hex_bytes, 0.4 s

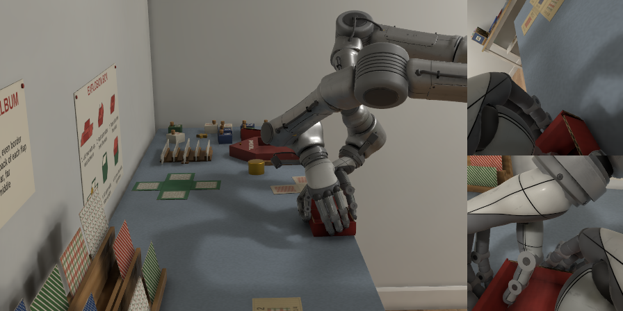R 208 563 1535, 0 83 -56, -100 0 1, 91, tips 10 -3 133, 26 102 136, 7 105 136, -11 105 131. L 207 567 1474, 33 94 -6, -1 7 100, 16, tips 16 -34 134, 25 -66 136, 6 -66 136, -11 -65 133. Base. Camera 591, -1 26 97, 100 3 0

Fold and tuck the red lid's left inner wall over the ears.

8037FC7FF8008008004518008008007FE7EF8078007F480680D81C7FC7FF7F68028157F4805E0B7F77EF7FD800800800800800800800800800800800800
